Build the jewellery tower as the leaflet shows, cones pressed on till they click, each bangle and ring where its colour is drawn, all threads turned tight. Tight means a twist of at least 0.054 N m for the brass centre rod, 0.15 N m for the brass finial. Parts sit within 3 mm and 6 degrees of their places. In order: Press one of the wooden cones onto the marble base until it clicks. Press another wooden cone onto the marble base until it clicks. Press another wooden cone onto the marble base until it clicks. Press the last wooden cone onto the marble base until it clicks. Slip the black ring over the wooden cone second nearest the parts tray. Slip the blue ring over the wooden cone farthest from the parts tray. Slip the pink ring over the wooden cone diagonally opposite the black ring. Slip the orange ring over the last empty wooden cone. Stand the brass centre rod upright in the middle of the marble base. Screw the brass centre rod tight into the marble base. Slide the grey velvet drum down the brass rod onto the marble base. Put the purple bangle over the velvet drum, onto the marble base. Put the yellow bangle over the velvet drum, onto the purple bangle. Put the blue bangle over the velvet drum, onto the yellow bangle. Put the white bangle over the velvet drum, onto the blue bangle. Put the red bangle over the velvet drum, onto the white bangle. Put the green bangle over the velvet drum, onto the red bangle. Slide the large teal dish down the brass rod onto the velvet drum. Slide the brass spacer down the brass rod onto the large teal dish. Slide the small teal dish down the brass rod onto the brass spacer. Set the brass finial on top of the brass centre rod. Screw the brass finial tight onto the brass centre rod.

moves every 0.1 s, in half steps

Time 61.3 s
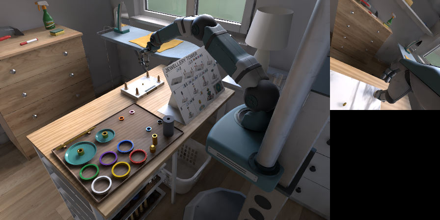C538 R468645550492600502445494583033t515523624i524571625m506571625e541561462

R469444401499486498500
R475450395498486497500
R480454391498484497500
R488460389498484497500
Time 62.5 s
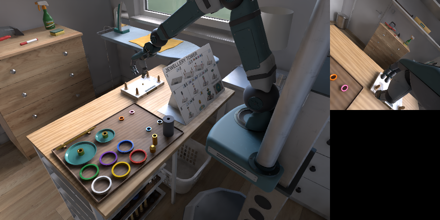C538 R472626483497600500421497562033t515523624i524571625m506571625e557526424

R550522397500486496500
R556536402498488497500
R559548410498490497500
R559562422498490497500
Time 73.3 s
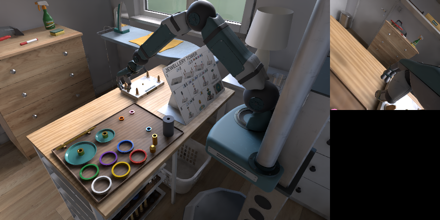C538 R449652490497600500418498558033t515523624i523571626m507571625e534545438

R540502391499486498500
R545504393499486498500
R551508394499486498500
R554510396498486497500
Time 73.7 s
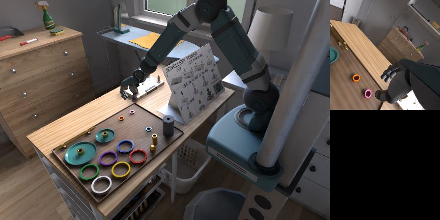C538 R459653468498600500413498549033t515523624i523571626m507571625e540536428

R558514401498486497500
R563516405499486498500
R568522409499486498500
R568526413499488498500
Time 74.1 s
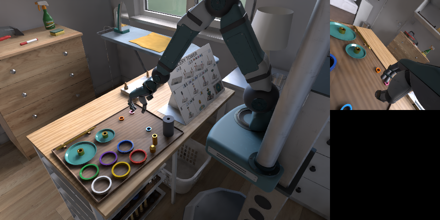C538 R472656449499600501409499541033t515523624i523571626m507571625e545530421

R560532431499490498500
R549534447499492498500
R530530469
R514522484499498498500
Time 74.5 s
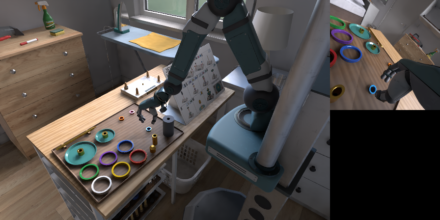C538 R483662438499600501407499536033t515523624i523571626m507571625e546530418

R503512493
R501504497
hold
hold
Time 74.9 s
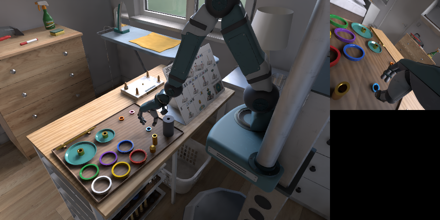C538 R484664437500600500406500535033t515523624i523571626m507571625e544530418

R498512501
R497524502
R498534501
R500536500
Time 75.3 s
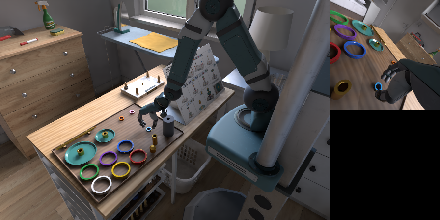C538 R483669438500600500406500535033t515523624i523571626m507571625e541533420

R502530499
R500518500
R498508501
hold
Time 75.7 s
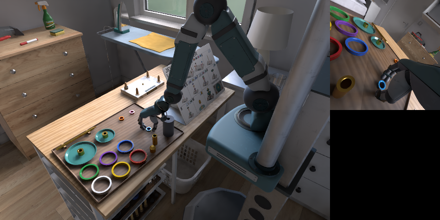C538 R483672438500600500406500535033t515523624i524570625m507571625e537536421

Ri501501500
hold
Rt500504500i501495500m500496500
R502500499i500495500
R502502499t500504500i500494500m500496500
Rt500504500i500495500m500496500
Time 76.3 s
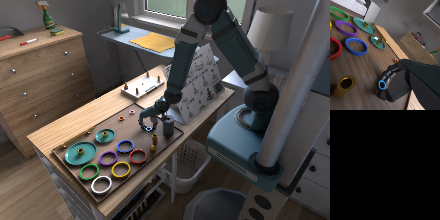C538 R483672437500600500406500535024t515527624i524566626m507567625e537536421

Ri500496500m500496500
Rt500503500m500496500
Rt500501500m499500500
Rt500505499i499496499m499499499
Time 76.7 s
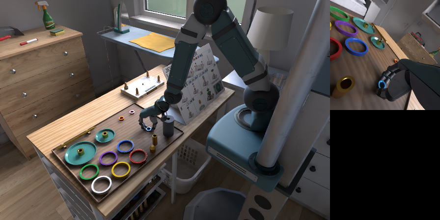C538 R483672437500600500406500535021t515528624i524564626m506565625e537536421

Rt501509497i499494498m500497498
Rt501510497
R503498501i499493498m500495499
R501480502
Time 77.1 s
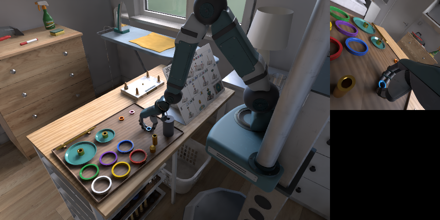C538 R483672437500600500406500535018t516530624i524563625m506564625e537536421

R494458506
R481438522500504500500t500509498
R466430543500506500500
R452434566500510500500
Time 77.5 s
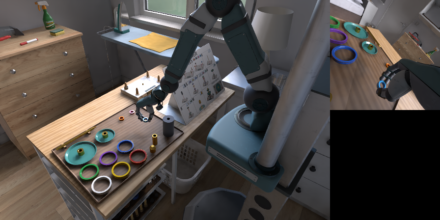C538 R478659443500600500408500538018t515529624i524562625m506563625e545530419

R446444582500512500500
R447456591500514500500
R451466598500514500500
R456472605500514500500
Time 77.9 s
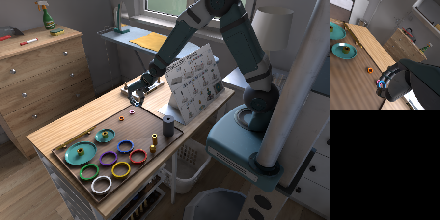C538 R467651462500600500412500547018t515529624i524562625m506563625e545531424

R459476607500514500500
R466480610501516502500
R473484613501516502500
R481488615501514502500
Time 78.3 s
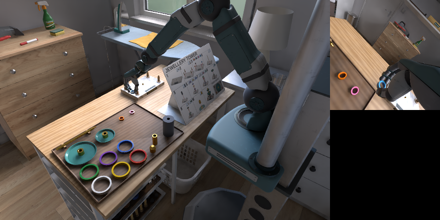C538 R460647484500600499418501557018t515529624i524562625m506563625e542536432

R486490616503514501500
R492494617501514502500
R496496616501516502500
R504498617501516502500
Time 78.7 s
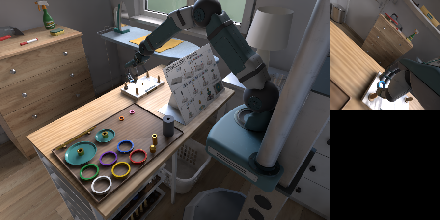C538 R457646508500600500424500565018t515529624i524562625m506563625e538544442

R509500618501514502500
R515502616502514499500
R521504615500514500500
R529508612501516502500
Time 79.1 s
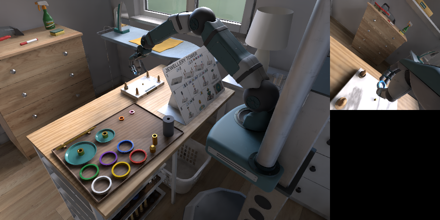C538 R460646532501600499432501573018t515529624i524562625m506563625e537555453

R535510610501516502500
R541514609503516501500
R545518604503514501500
R544522586503512501500
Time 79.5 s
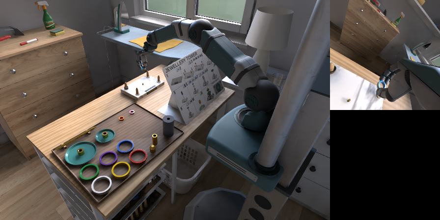C538 R468649553500600500440501580018t515529624i524562625m506563625e539568464

R538524566501510502500
R524520541501506502500
R514516522
R507508507500500500500
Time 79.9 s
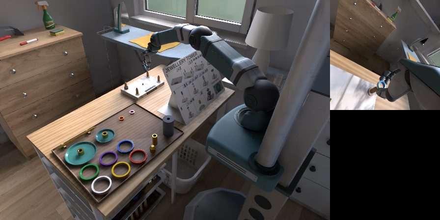C538 R472653561500600500443500582018t515529624i524562625m506563625e540576469

R504504502500500500500
hold
hold
R499512498502496499500
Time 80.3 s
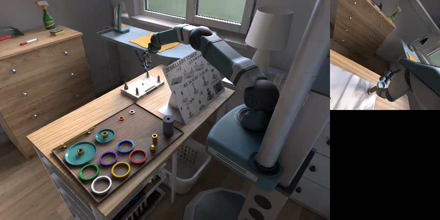C538 R473654561500600500443500582018t515529624i524562625m506563625e540576469

R499526498503494498500
R499538498503496498500
R500538500502498499500i499496499m500496498
R500536500
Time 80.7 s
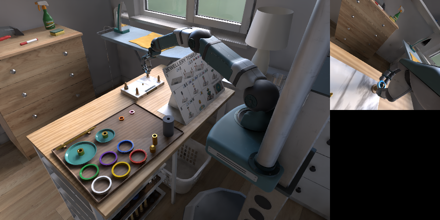C538 R473661561502600502441500581018t515529624i524562625m506563625e539579470

R500534500
R500530500
R500522500
R500512500
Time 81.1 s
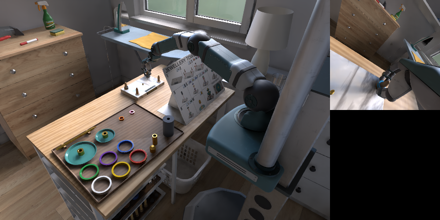C538 R473667561502600502441500581018t515529624i524562625m506563625e539583471

R500504500
hold
hold
Rt500505499i499497499m500498499
Rt500499500i500499500m500499500
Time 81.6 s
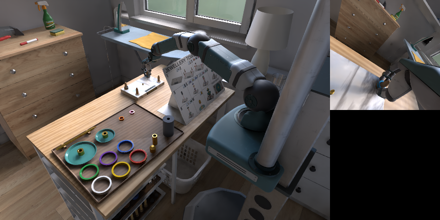C538 R473667561502600502441499581019t515529624i524563625m506564625e539583471

Rt500498500i500502500m500502500
Rt500496500i500504500m500504500
Rt500494500i500509500m500507500
Rt500495500
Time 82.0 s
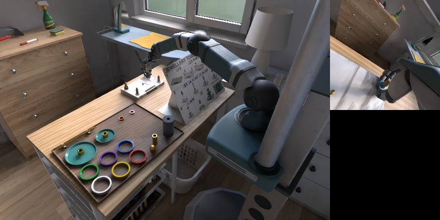C538 R473667561502600502441500581030t515524624i524569626m506569625e539583471

Rt500498500i500504500
hold
R500490500
R500472500
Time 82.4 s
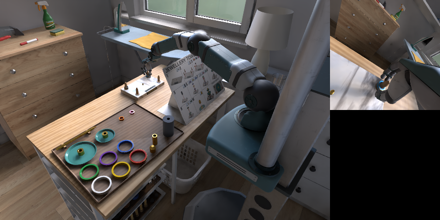C538 R473666561502600502441500581033t515523624i524571626m506571625e539583471

R501456497
R500450496
R497452485500498500500
R496462467
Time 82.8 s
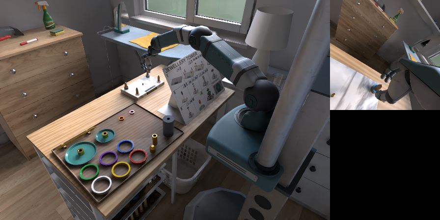C538 R472656559501600502440499580033t515523624i524571626m506571625e540576469

R492470455500496500500
R491476449500494500500
R491482446499494498500
R490484444497494499500
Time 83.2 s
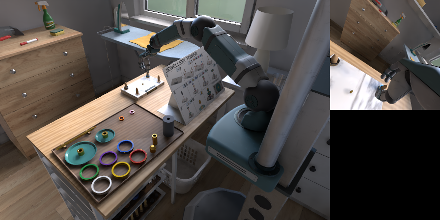C538 R471652548501600502437499578033t515523624i524571626m506571625e540565463

R487486432497494499500
R485484414498492501500
R483484399500488500500
R482486390500486500500
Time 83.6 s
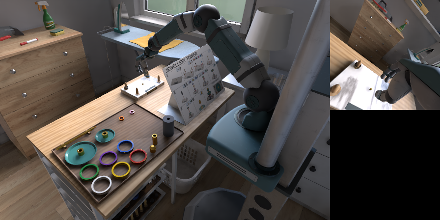C538 R468648530501600502432499573033t515523624i524571626m506571625e541553455

R480492387497486499500
R479496385497486499500
R478500384497484499500
R478504384497484499500
